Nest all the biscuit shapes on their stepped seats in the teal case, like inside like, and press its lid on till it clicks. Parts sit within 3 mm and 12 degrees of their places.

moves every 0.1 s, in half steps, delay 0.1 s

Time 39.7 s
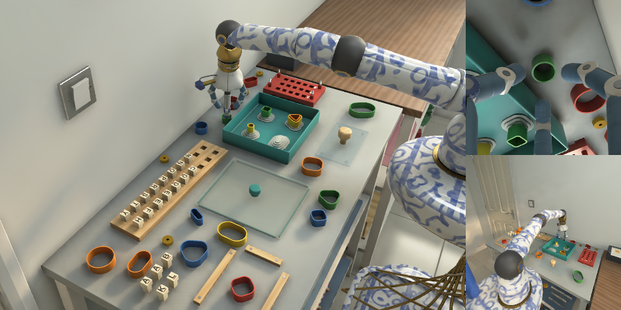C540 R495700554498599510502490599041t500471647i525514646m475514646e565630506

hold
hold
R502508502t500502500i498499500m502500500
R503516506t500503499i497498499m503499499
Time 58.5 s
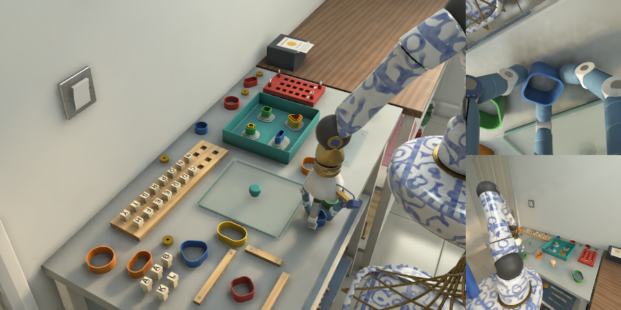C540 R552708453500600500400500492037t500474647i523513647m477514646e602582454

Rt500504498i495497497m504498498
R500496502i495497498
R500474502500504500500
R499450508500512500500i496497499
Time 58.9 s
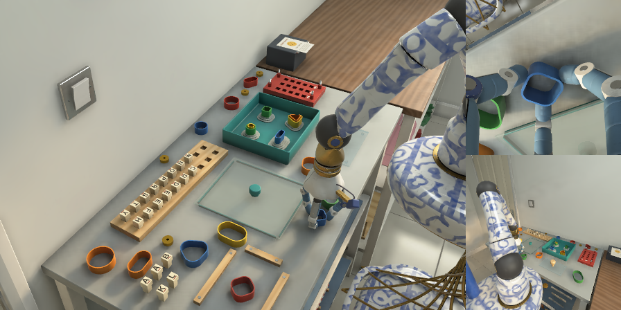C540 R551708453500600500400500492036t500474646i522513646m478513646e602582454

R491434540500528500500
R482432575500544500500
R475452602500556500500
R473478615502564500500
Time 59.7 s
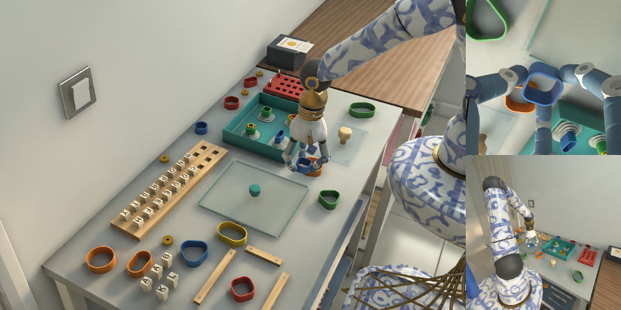C540 R543693485500600499419500559036t500474646i523513647m478513646e602578464

R477500600502568500500
R477500598500568502500
R477500600500568502500
R477500602502568500500
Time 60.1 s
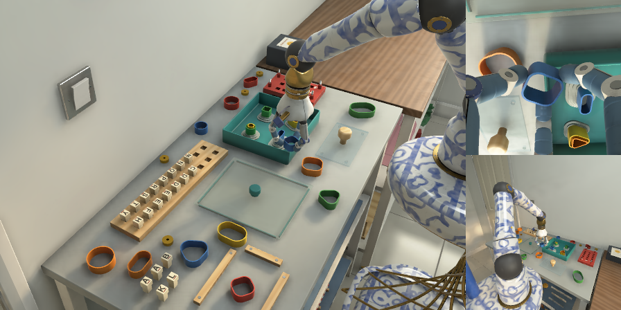C540 R538693507500600499460501592036t500474646i523513647m478513646e592584469

R475500604502568500500e448546531
R474500606500568502500e449550539
R473500615500568502500
R471502619502564502500
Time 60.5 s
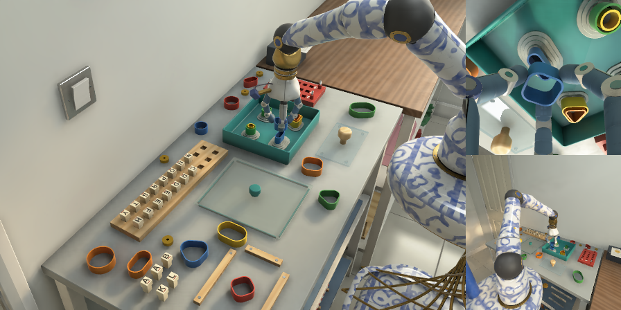C540 R532693530501600499511501599036t500474646i523513647m478513646e581594477

R472504611502554502500
R476508596500540502500
R485512567500526502500
R493516535502514502500
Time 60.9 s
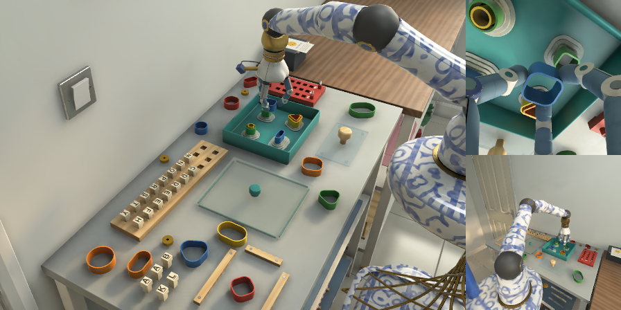C540 R527693554500600499551500586036t500474646i523513647m478513646e572606492

R496510513
Ri496496498m503499499
R500500500
hold
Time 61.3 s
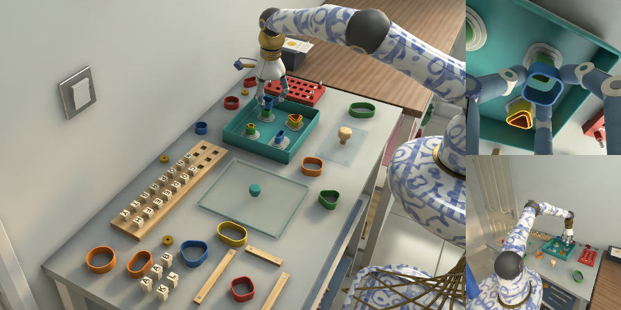C540 R525696559500600500556500583036t500474646i523513647m478513646e571610496

hold
hold
R502506500498502500500
R502514500498506500500
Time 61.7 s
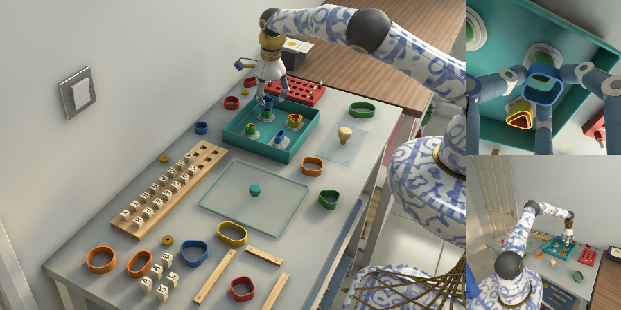C540 R525696559500600500556500583036t500474646i523513647m478513646e571609496

R502524502
R502532500
R500532500
R500524500
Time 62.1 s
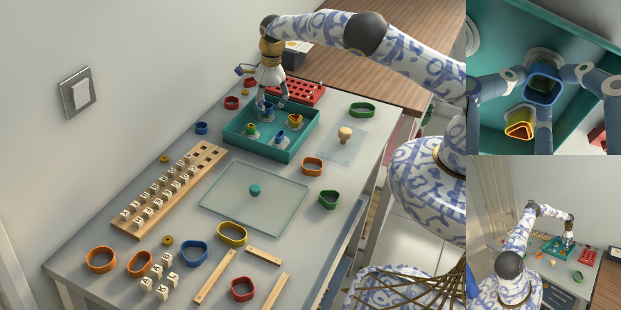C540 R526702559500600499558501581036t500474646i523513647m478513646e570611497

R500514500
R500508500
R500506500
R500506500m502497499
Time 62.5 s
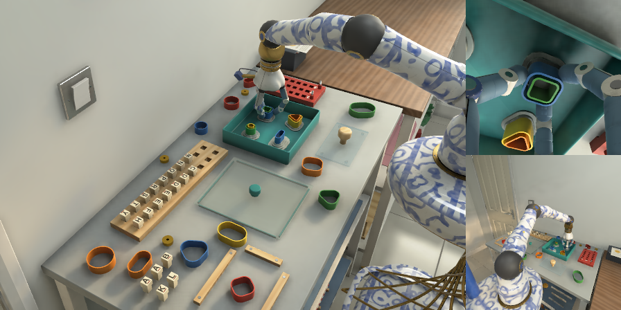C540 R526705559500600499558501581036t500474646i523513647m478513646e569613497

hold
hold
Rt500503500i497498499m502499500
Rt500501500i499499500m501500500
Rt500499500i501500500m500501500
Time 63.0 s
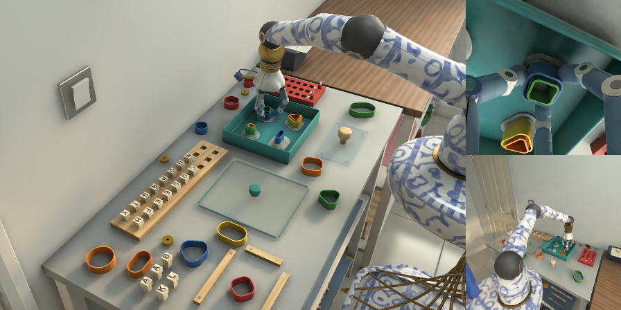C540 R526705559500600499558501581036t500474647i523513646m478513646e569614497

Ri501501500m499501500
Rt500498500i502501500m498501500
Rt500497500i502501500m497501500
Rt500494500i505503500m495503500
Rt500494500i505503500m494503500
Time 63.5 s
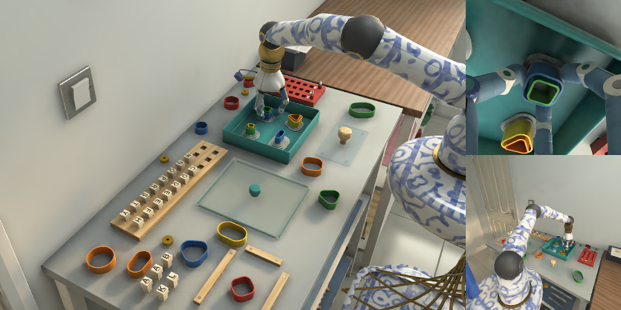C540 R526705559500600499558501581041t500471647i525514647m476514646e569614497

Ri504503500
Rt500498500
R500496500
R500474500
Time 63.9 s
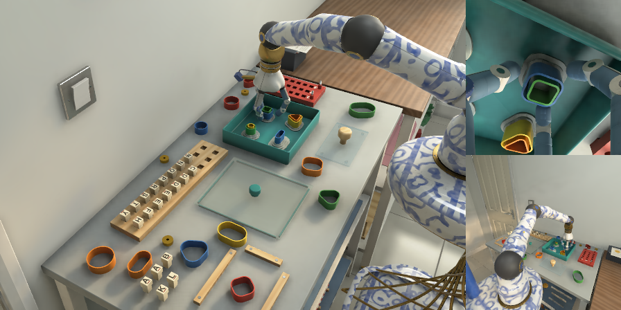C540 R526705559500600499558501581053t500466647i530517647m470517646e569614497

R503454496500498500500e506482487
R512454472500486500500e512466470
R521464445500468498500e522450453
R530476419500450500500e531440441
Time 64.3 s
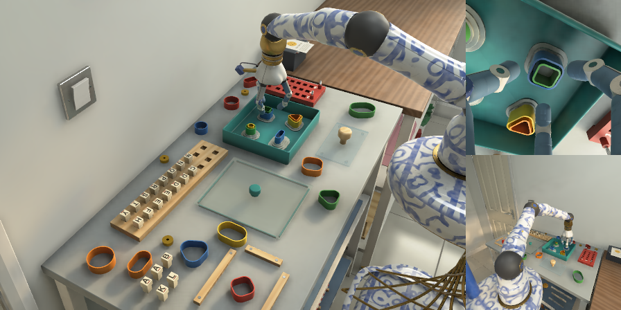C540 R527698557500600500554501584053t500465647i530517647m470517646e571609494

R536490406500436500500
R536496404500430498500
R535498411500428498500
R531500417500428498500
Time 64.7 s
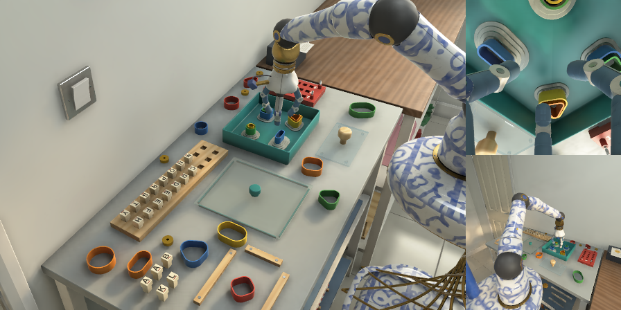C540 R534695538499600500513500599053t500465647i530517647m470517646e579596481

R530500421500428498500
R528500424500428498500
R529500426500428498500
R529498428500428498500e540468481
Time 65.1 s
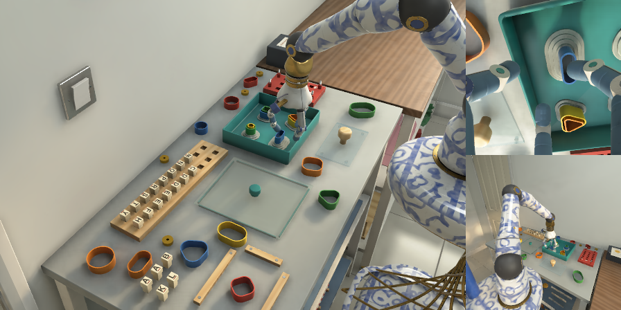C540 R541695520500600500459500591053t500465647i530517647m470517646e589585475

R529498428500430498500e540472483
R529500426498430498500e541474489
R528500424498430498500
R528500422500430500500
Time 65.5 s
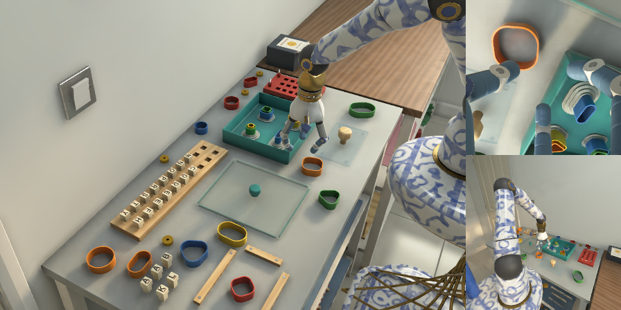C540 R547695504500600500417500556053t500465647i530517647m470517646e599579472

R530500419500428500500
R533500413500428498500
R534502409500432498500
R534512409498438498500
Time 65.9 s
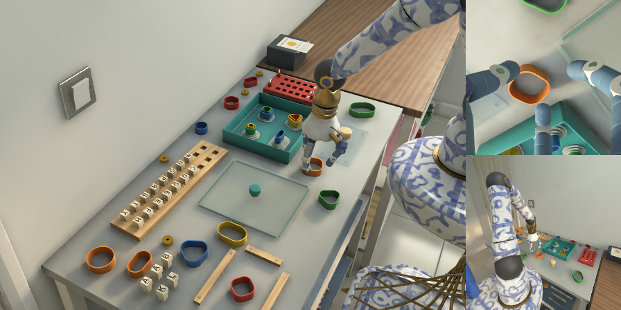C540 R554695486500600501400500505053t500465647i530517647m470517646e608574470

R531522417498448500500
R521528445500464500500
R511528474500480498500
R503518492
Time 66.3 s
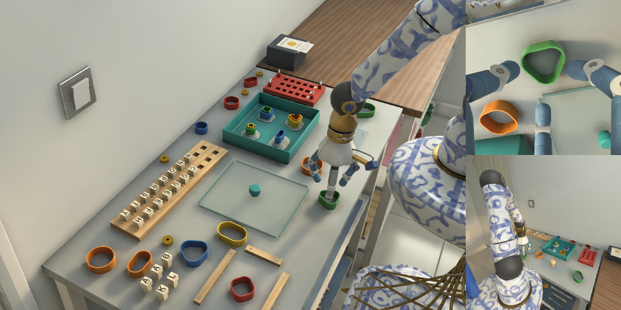C540 R560699469500600501406500467053t500465647i530517647m470517646e611573467

R500506500
hold
hold
R500508502t500497500i502501500m498502500
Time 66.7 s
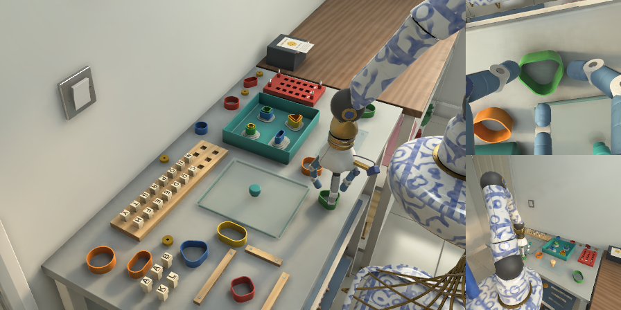C540 R561702468501600500407501464053t500465647i530517647m470517646e609574466

R503516506t500495500i504502500m496503500
R503522506i504502500
R500526502
R500522500
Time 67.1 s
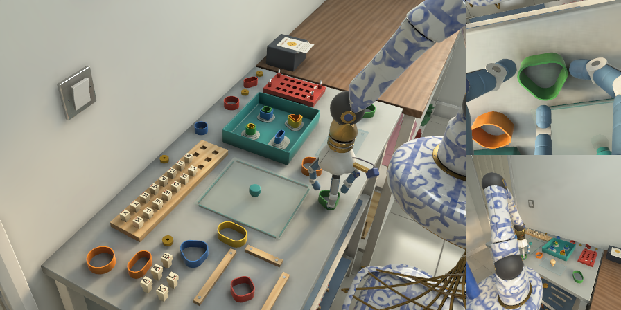C540 R561705469501600500407501464061t500461647i533519647m467519646e606575466

R500514500
hold
hold
hold
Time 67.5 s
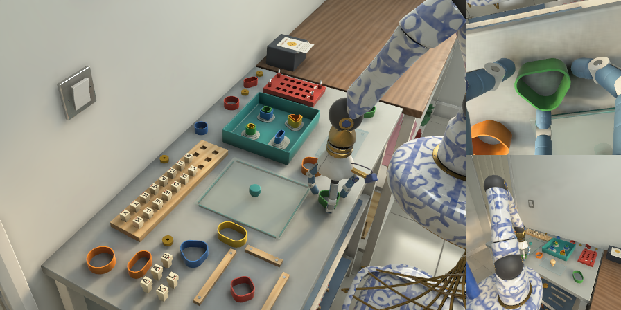C540 R561708469501600500407501464063t500460647i534520647m466520646e604577465

Rt500505500i495497500m504497500
hold
Rt500505500i495497500m504497500
Rt500505500i495497500m504498500
Rt500505500i495497500m504498500
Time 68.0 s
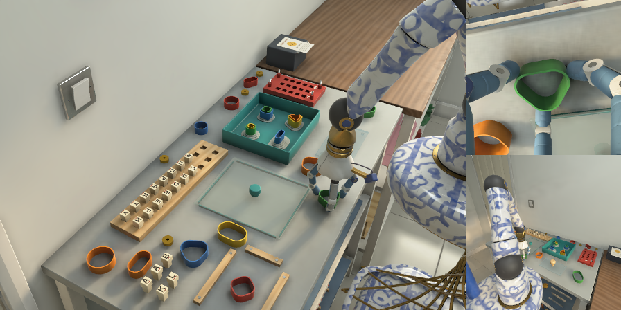C540 R561708469501600500407501464052t500466647i529517647m470517647e604577465

Rt500502499i497498499m502499499
Rt500503499i495497498m504497499
hold
R500486502
R501462504i496498499m504498499e531482502
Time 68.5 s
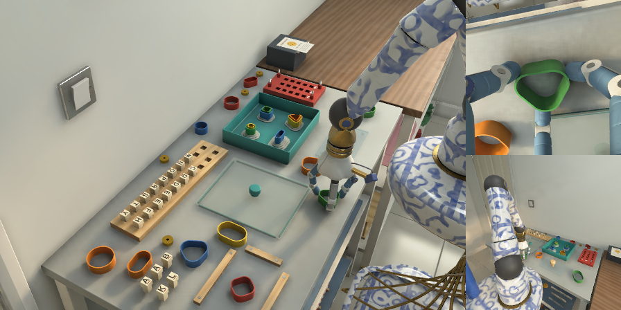C540 R561708469501600500407501464051t500466647i528516647m470517647e604577465

R497440525e540474515
R489430556e541472535
R484442591e524480543
R481466615e497494541
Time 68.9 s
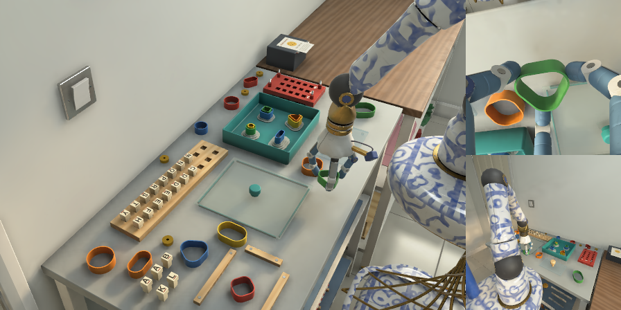C540 R560695478500600500407500464051t500466647i528516647m470517647e611572469

R478488624
R477498628
R479500628
R481500628502502502500
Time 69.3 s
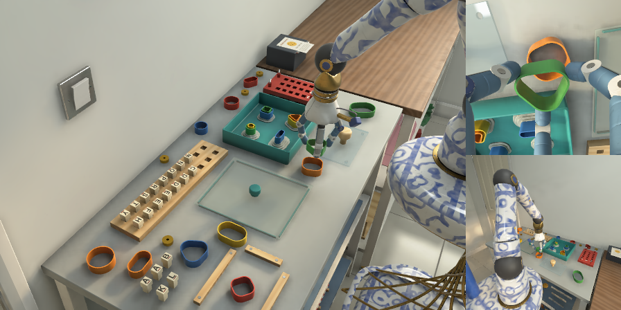C540 R555692504501600499407500464051t500466647i528517647m470517647e608572479

R478500626
R478502626
R480504622e454534548
R480506612
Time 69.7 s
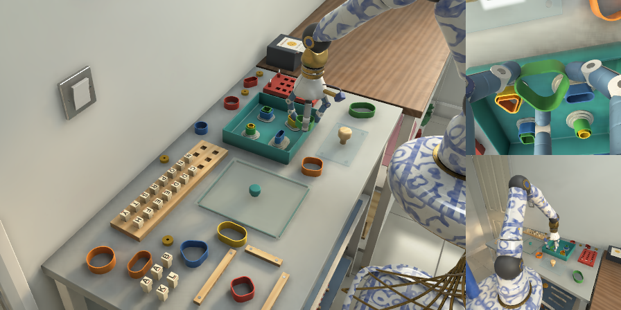C540 R550693532500600499406500465051t500466647i528517647m470517647e599577490

R485510587
R491514554502502500500
R495512523
R499506506
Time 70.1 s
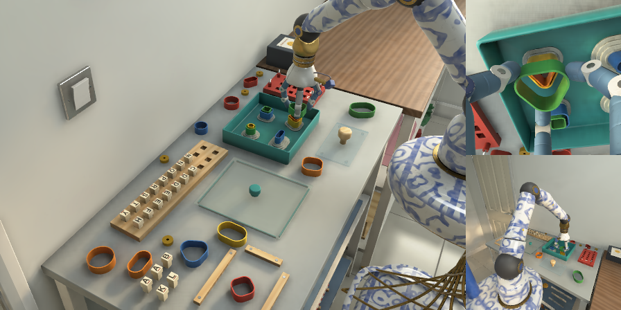C540 R547695548501600500406500465051t500466647i528517647m470517647e591584499

hold
hold
hold
Ri497497499m505499499
R500500500
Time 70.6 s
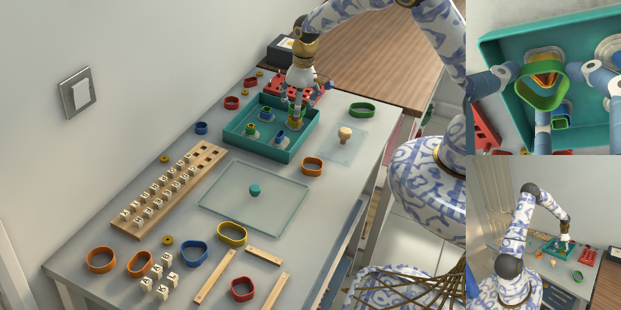C540 R547696548500600500406500466051t500466647i528517647m470517647e591585500

R496506499
R494516499
R496528499
R500536500m503497499
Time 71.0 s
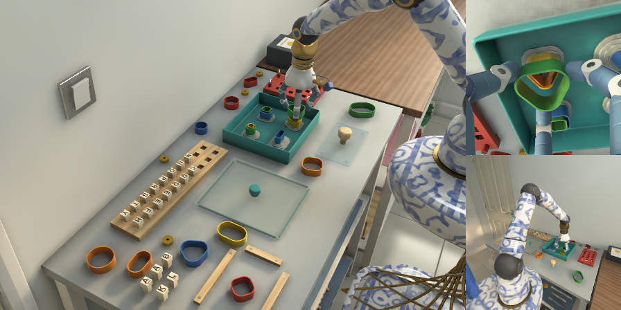C540 R547697548500600500406500465051t500467647i529516647m471517647e590586500

R500534500
R500526500
R500516500
R500508500
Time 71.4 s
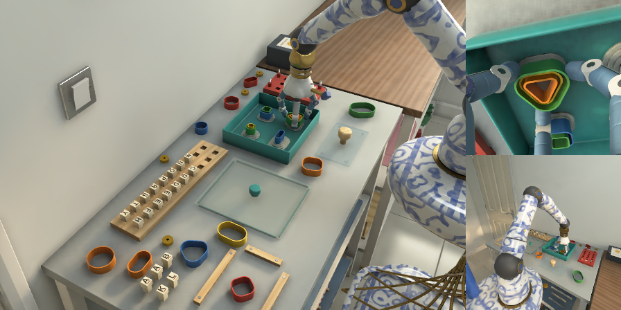C540 R546704548500600500406500466051t500466647i529516647m471517647e587589502

R500506500
hold
R500502500
hold
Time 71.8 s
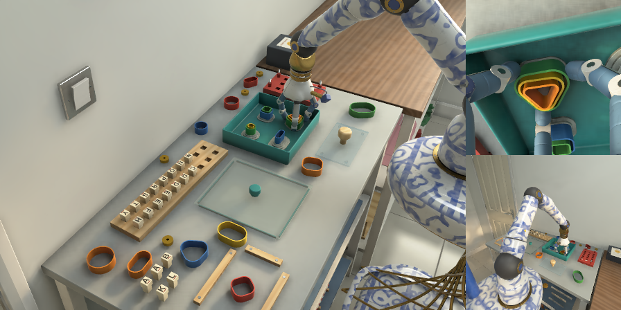C540 R546706548500600500406500466051t500466647i529516647m471517646e586590502

hold
Rt500503499i497499499m503498499
Rt500501500i499500500m501499500
Rt500499500i501500500m499500500
Rt500498500i501500500m499501500
Rt500498500i502501500m498501500
Rt500497500i502501500m498501500
Rt500496500i504502500m496502500
Ri503502500m497502500
hold
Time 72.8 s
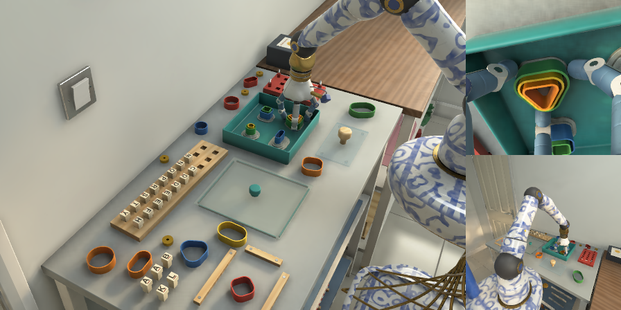C540 R546706548500600500406500466058t500462647i532518647m468518647e586590502

hold
R500496500
R500478500
R498458500
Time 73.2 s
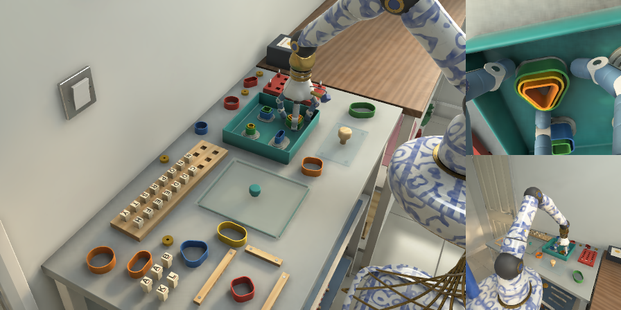C540 R546705548500600500406500466062t500461647i534519647m466520647e586590502

R480452499502498502500
R453456496503496504500
R418470493503490506500
R392486490505486509500e464536491
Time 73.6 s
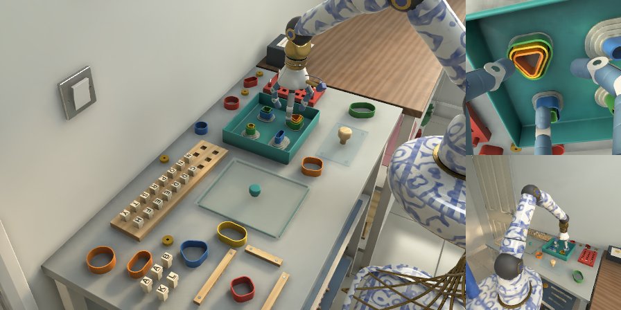C540 R539696548498600502407499463062t500461647i534519647m466520647e589587500

R380496490506484511500e457546494
R379498488506482513500
R380500490508480515500
R379502488508480517500
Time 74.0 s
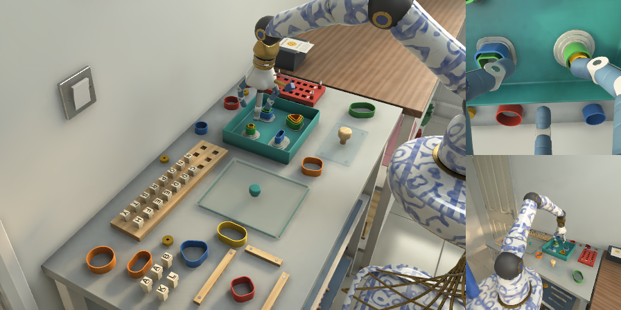C540 R513694546490599505413494452062t500461647i534519647m466520647e580596499

R377502488506482515500
R380506490506484513500
R390516490506486513500
R408524492504488512500
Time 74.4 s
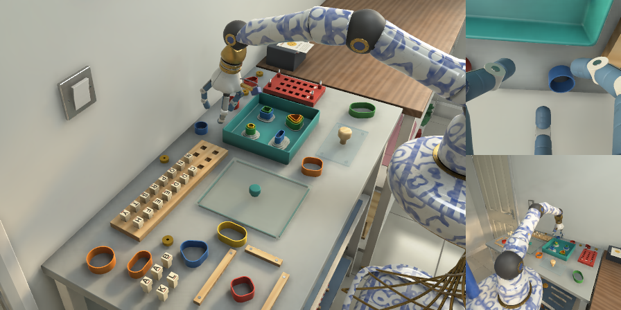C540 R487695543481598508420489441062t500461647i534519647m466520647e571612502

R443528495503492508500
R474530499
R484524500
R490518503497498496500m492507500
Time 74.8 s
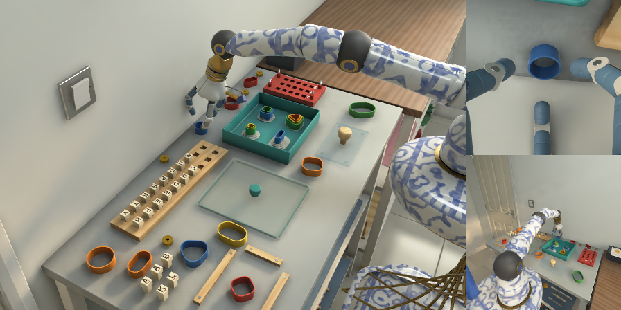C540 R477699542474596510424485437056t500461647i534519647m473514646e566626505

Rm489509500
R494512503m488510500
R496510501495502491500t500504500i497499500m495504501
R507506495493508491500t500506500i495498500m497503501
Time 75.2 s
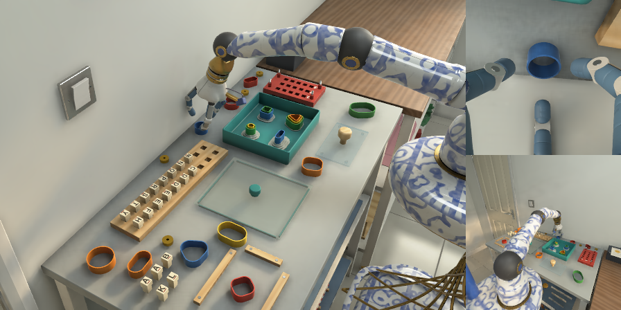C540 R477699542471595510425484436054t500461647i534519647m476513646e567624504

R519502491490518489500t500506500i495497500
R517498492485540494500t500502499i498499499m501499499
R510494497482562500500t500503499i496497499m505497499
R498498502478576505500t500501500i499499500m500500499
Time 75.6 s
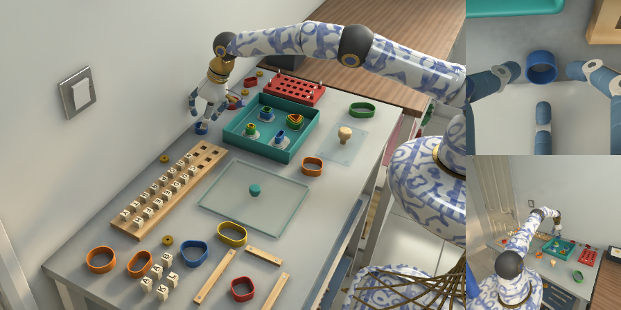C540 R479699541474596509412480457049t500467646i529517646m473516646e567621503

R490502503479580507500m498501500
R489502506483570506500
R489502506484556504500
R492502503488538504500
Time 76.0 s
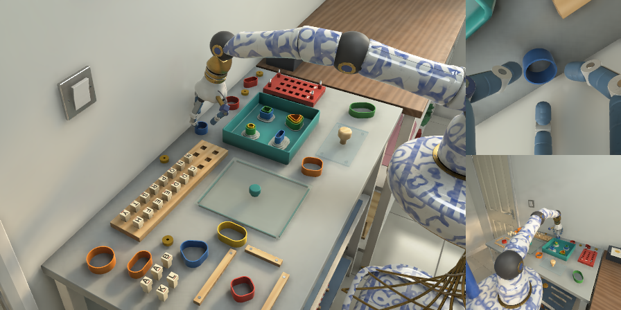C540 R477700542475596509404474511048t500468647i528516647m472516646e566626503

R494500503494522503500
hold
R500500502500502500500
hold
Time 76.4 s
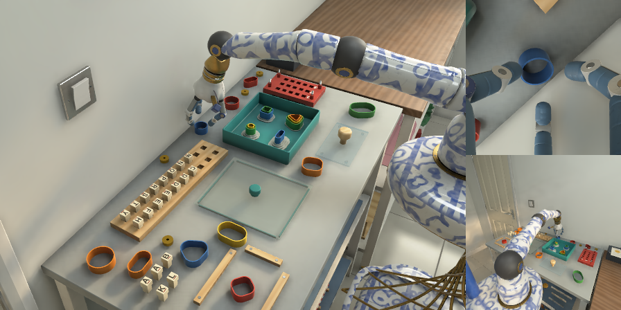C540 R476700542475597508407474526049t500468647i528516647m472516646e565629504

hold
R500508502
R502518502
R502528502
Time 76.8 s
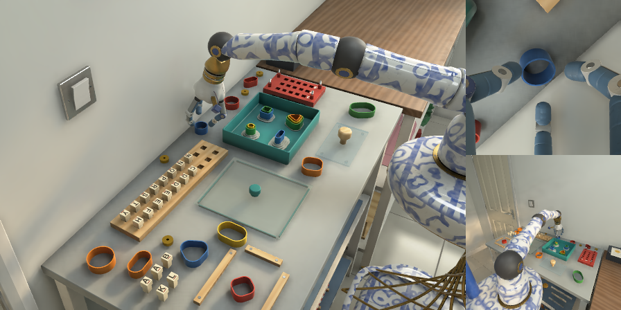C540 R476702542475597509407474526049t500468647i528516647m472516646e565630504

R502530500
R500526502
R500516500
R500508500
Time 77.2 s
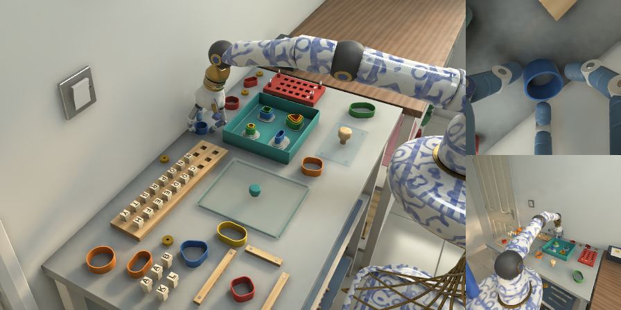C540 R476707543475597509407474526048t500468647i528516647m472516646e565632504

R500504500
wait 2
Rt500504500i495498500m503498500
hold
Ri495498500m504498501
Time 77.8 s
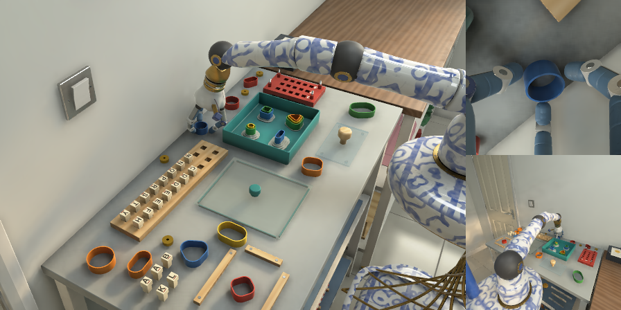C540 R477707542476597508407474526044t500471646i526515647m473515646e565632505

Rt500504501i496497500m504498501
Ri496497500m504498500
Rt500499500i499499499m502499499
Rt500502499i495497498m505497498
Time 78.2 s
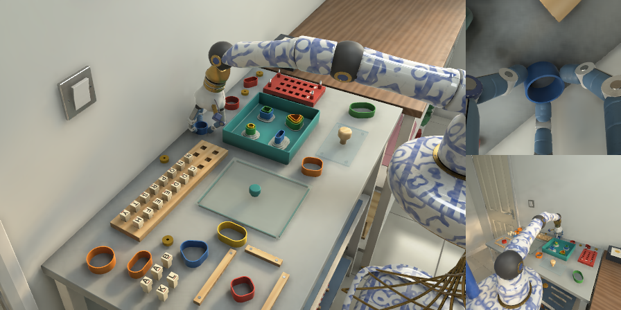C540 R477707542476597508407474526038t500474647i523513647m476514647e565632504

hold
R502488500t500502499e499492490
R502464500
R520440497500502502500
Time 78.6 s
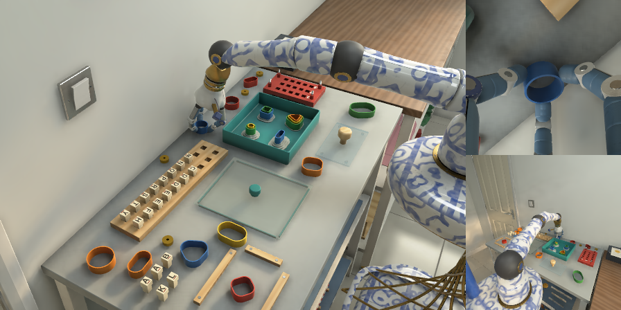C540 R477706543476597509407474526037t500473646i523513647m477513647e565632504

R553428491500504502500
R587438485500504500500
R610464479500506498500
R616488479500506498500
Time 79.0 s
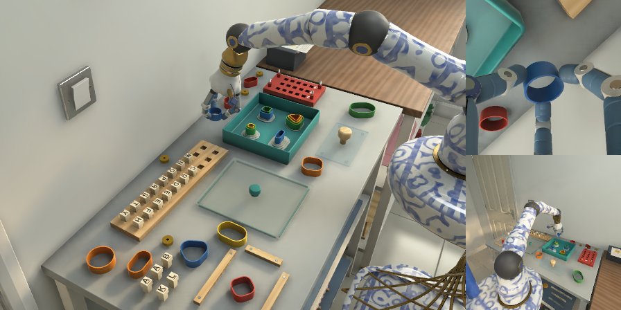C540 R490693540474596509408473529037t500473646i523513647m477513647e570610496

R610502479500504498500
R586510483
R553516489499502496500
R524514495
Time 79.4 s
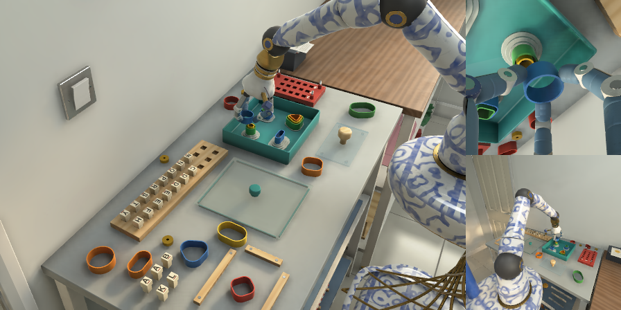C540 R511694536474596510409473531037t500473646i523513647m477513647e582591490

R508508499
hold
hold
R500500500
R500502500e497506494
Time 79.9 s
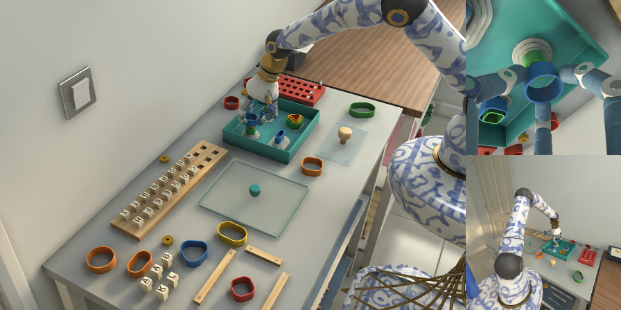C540 R513695535476597510409474531037t500473646i523513647m477513647e583591489

R502508502500500498500
R502518502
R500530502500500498500t500503499i496499499m503497499
R500532500
